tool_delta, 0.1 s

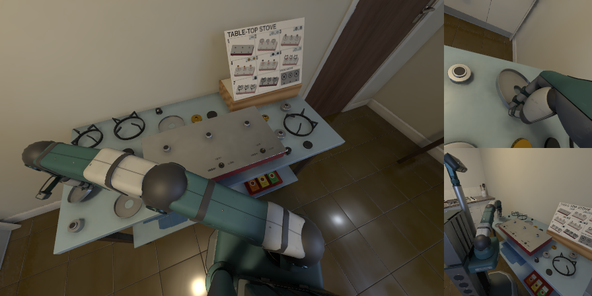R -503 584 203, 28 96 -8, -92 29 26, 0, tips 15 42 124, 21 51 126, 5 53 125. Base. Camera 658, 0 84 54, 100 0 0

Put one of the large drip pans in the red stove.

R500483474507500500500t503528486i498480490m500492496 B500500500
